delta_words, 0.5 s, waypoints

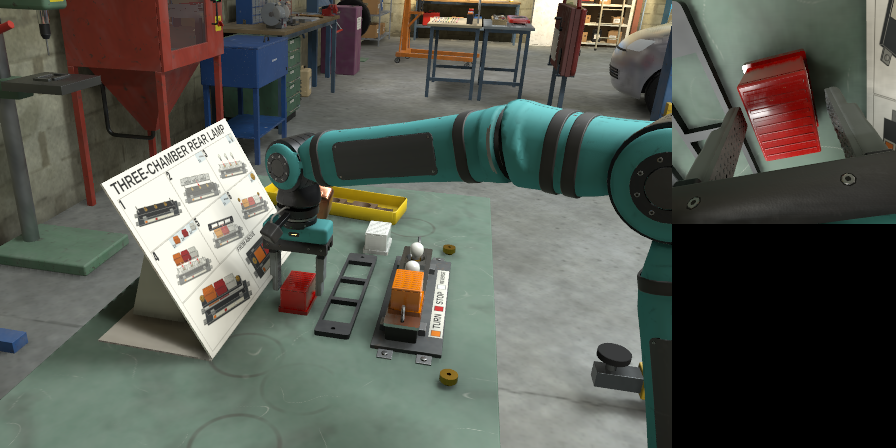R -52 509 928, 1 100 0, -97 1 23, 66. Camera 546, 1 39 92, 100 -3 0

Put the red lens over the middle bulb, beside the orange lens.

R down 2 tipaway 0 close 35
